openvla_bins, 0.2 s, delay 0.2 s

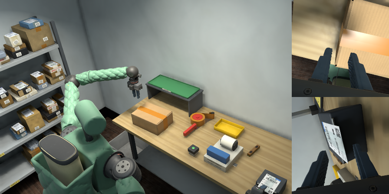R 590 480 1366, 68 -7 73, -19 95 26, 43. L -71 -7 2046, 12 83 54, 75 28 -60, 29. Base. Camera 1305, -12 -83 -54

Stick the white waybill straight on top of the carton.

134 124 133 128 128 128 100 128 128 128 128 128 128 66 128 128 128
